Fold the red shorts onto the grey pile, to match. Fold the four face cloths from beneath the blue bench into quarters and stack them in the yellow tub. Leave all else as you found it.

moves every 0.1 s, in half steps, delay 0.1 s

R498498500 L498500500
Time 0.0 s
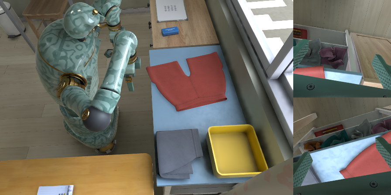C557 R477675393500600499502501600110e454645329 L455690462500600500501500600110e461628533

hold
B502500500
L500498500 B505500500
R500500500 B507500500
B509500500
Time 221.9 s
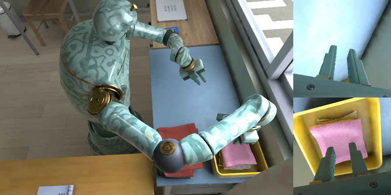C557 R578685326500600500496500600024e513636294 L562703408557582493582443506020e524689476

B493504500
B482510501
B469517503
B458522503
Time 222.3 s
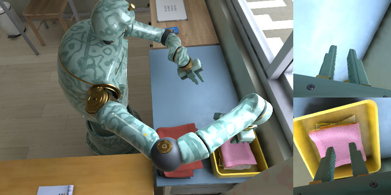C557 R574686328500600500495500600024e510636296 L558703410557582493582443506020e521689478

B450526504
B446529504
B445530505
B448528504
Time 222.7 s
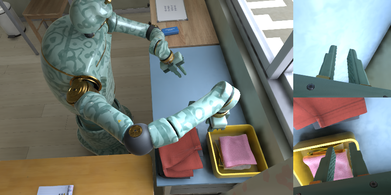C557 R553685341500600500494500600024e491636307 L537703423557582494582443507020e501689489

B454524504
B463519503
B475514502
B488507501
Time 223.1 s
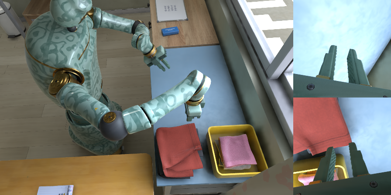C557 R535685352500600500493500600024e473636318 L518703433558582494582443508020e480689500

hold
hold
hold
hold
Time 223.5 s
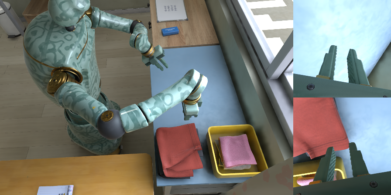C557 R534685352500600500493500600024e470636319 L517703434557582494582443508020e477689502

hold
hold
R485506512498486498492 L491500509500500502494
R471512524496472497500 L480500521501500506500
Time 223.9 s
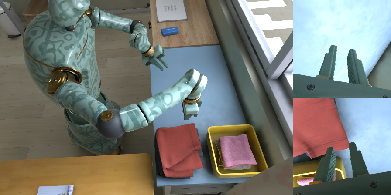C557 R534685353500600500493500600024e470636319 L517703434557582494582443508020e477689502

R463514529495464495500 L475500525503500508500
R465514528495464495500 L477502523503500508500
R467516528495464495500 L477502523503500508500e503478528
R465516530495464495500 L477502525503500508500e506466534
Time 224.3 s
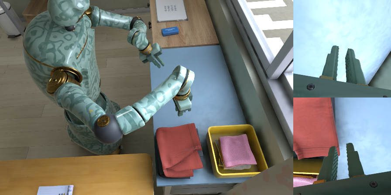C557 R527688358505600496468505595016e467638316 L512704439553585495585447508014e477687506

R465516530495464495497 L477500525503500508500e504468532
R465516528496466497500 L477502523501500508500e499480526
R467516528496466497500 L477502523501500508500
R465516530495464495500 L477502523503500508500
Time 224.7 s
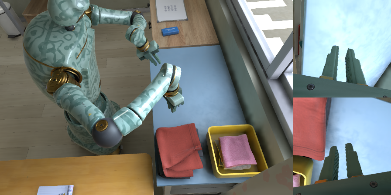C557 R520692364510599495446510583013e466640314 L507704444549587496587452507014e477682512

R465514530495464495500 L477500523503500508500
R465514528496466497500 L477500523503500508500
R467516530496466497500 L477502523501500508500
R465516530495464495500 L477502525501500508500
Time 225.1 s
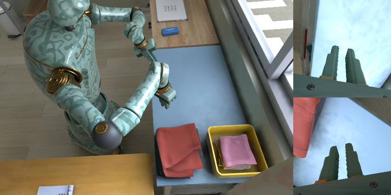C557 R513695371515599494427515566013e465642313 L503704449544590498590456506014e477678517

R465516530495464495500 L477502525503500508500
R465516530495464495500 L477500523503500508500
R467514530495466495500 L477500523503500508500
R465514530496466497500 L477502523503500506500
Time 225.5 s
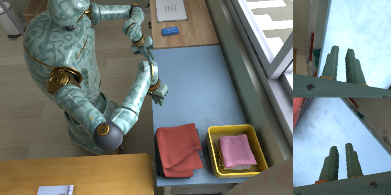C557 R506699377521598495413521545013e466645313 L498705454539592499592461506014e476676522

R465516530496464497500 L477502523503500506500
R465516530495464495500 L477502523501500508500e490498519
R465516530495464495500 L479500523501500508500e489498522
R466514532495466495500 L477500525503500508500e491496521
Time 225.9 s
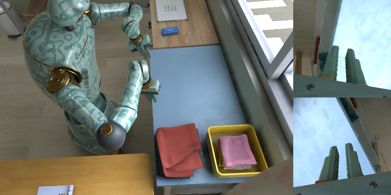C557 R499702383526597498406526521013e467647314 L493705458534594500594466505014e474674527

R466514532495466495500 L477500525503500508500e491492521
R467520528496468497500 L479506523503500508500
R476540517498478496500 L481530512502500502500
R483562506500492496500 L486558504
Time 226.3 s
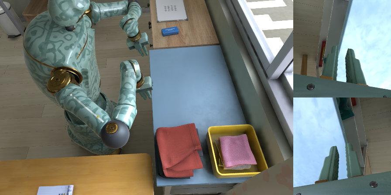C557 R492706389529596501404529497013e470649316 L489706463530595501595470505014e472673531

R488574499500498496500 L488572499500500496500
R488574499499500494500 L490574501500500496500e462580501
R486574500 L488574501499500494500
R488574499501500494500 L490574499499500494500
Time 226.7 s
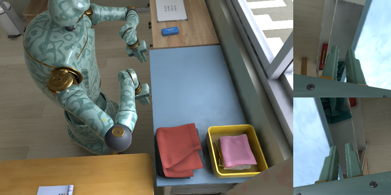C557 R490721390533595501406533495013e471659317 L486721463532595502595468504014e466686532

R494574499501500488500 L494574499501500488500
R496574498500500482500 L496574500502500482500
R496574498501500478500 L496574500501500478500e432568500
R496574498501500478500 L498574500499500478500e432556504
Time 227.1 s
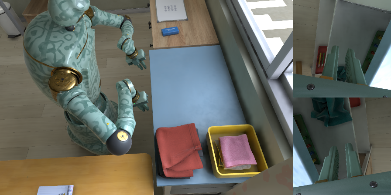C557 R489737390541591501409541496013e469671318 L485737463541591502591459504014e455701532

R496574498501498478500 L498576500499500478500
R498570500502498480500 L498570500501500478500
R498544500500500486500 L498544498500500486500
R498516500
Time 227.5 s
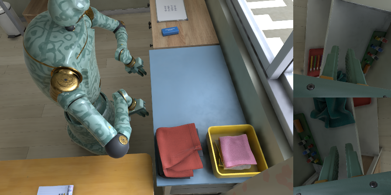C557 R488752389554584503416554496013e465684319 L485752463554584503584446503014e443710532

hold
hold
R510526499500502496540 L506518503499504494540
R520556498501504490540e500526518 L511538507499508490540
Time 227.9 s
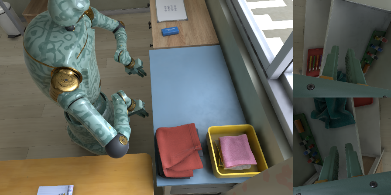C557 R488753390555583502417555496013e464686320 L485753463555584502583445504015e442711533

R524570499501506488540e501534526 L513548510501510488540
R524570499501508488520e499538528 L513546508498510486518
R522568499498508486500e496540531 L513546506498510486500
R522568499498506486500e496540531 L511548507499510488500
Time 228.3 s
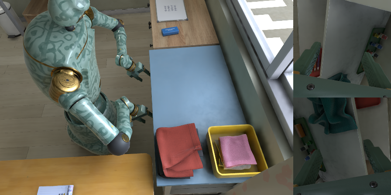C557 R493768389562579499421562501072e464692324 L488763465562578498578438498072e441709536

R522568499501506488500e494538533 L511546509499510488500
R524568499501508488500e494538535 L511548509499510488500
R524568499500508486500e493538539 L511546509499510488500
R522568499500506486500e493540541 L511546507499510488500
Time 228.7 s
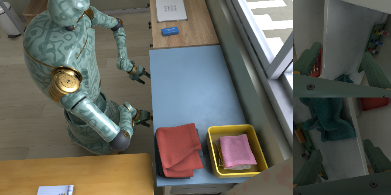C557 R499782389569572495428569505072e463701331 L490773467569572493572431493072e440708537

R522568499501506488500e491540545 L511546507501510488500
R522562499499506490500 L511544507501510488500
R514538498499504492500 L507526505499506492500
L500510502
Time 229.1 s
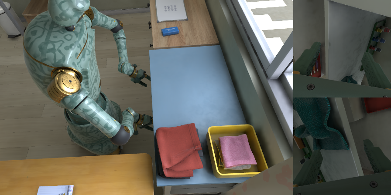C557 R503796389574567491434575507072e461709341 L493782468574566488565425488072e439710536

hold
hold
R504510503
R511522507500500496500
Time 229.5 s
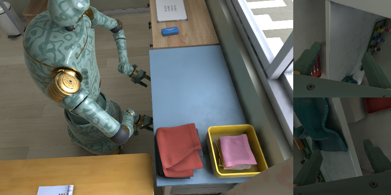C557 R504797389575566491435575508072e461710342 L493783468574566487565425489072e439710536

R515526506
R515526506500500496500
R515524506500500496500
R511524507500500496500
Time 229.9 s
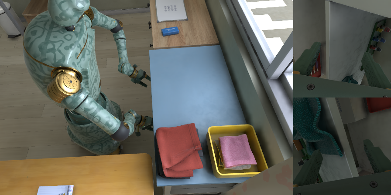C557 R507803390577564491437577507072e460713347 L493783468574566487565425489072e439710536

R508518503500500496500
R504514502
R502510500
R502510500
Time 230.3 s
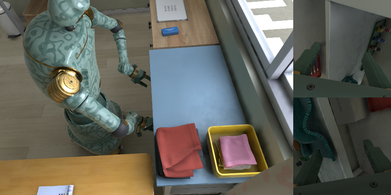C557 R508807391578562490438578507072e459716352 L493783468574566487565425489072e439710536

R502510500
R502508500
R500504500
hold
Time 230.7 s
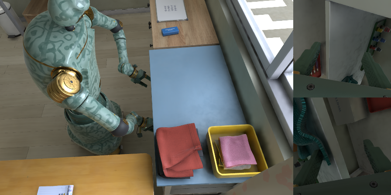C557 R509809391578562491438578507072e458716354 L493783468574566487565425489072e439710536

hold
R494500513
R487500524e500504518
R484500532
R486500530
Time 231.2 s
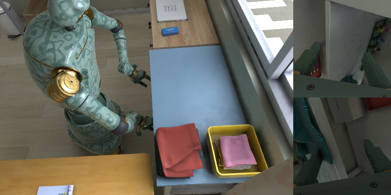C557 R507809394578562491438578507072e458717355 L493783468574566487565425489072e439710536

R484502532
R484500530
R484500530
R484500532
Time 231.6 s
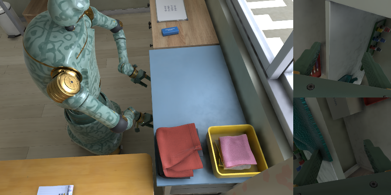C557 R504809400578562490438578507072e457719359 L493783468574566487565425489072e439710536

R489500542
R492500551
R493500555e496506547
R495500555e496504549
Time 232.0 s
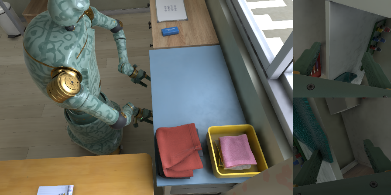C557 R502809409578562490438578507072e455721365 L493783468574566487565425489072e439710536

R495500557e492504551
R493500557e488504552
R493498557e486502552
R495498555e484500554
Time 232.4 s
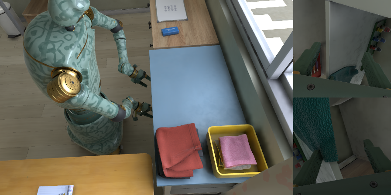C557 R501809421578562490438578507072e453722376 L493783468574566487565425489072e439710536

R495500557
R495500557
R493498557
R494498553
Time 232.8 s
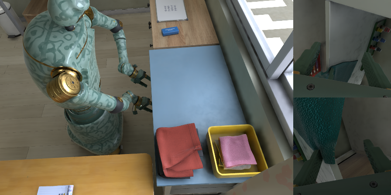C557 R500809433578562490438578507072e449722388 L493783468574566487565425489072e439710536

R496498535
hold
hold
hold
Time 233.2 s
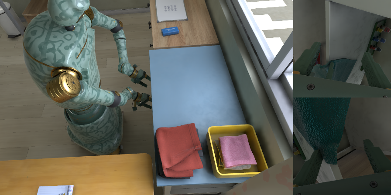C557 R499809439578562490438578507072e445721397 L493783468574566487565425489072e439710536

hold
hold
hold
hold
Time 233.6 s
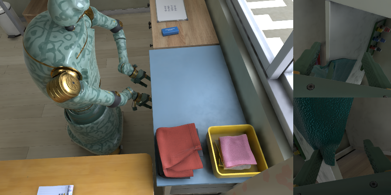C557 R499809439578562491438578507072e445721397 L493783468574566487565425489072e439710536

hold
hold
hold
hold
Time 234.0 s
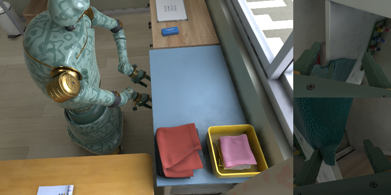C557 R499809439578562491438578507072e445721397 L493783468574566487565425489072e439710536

hold
hold
hold
hold
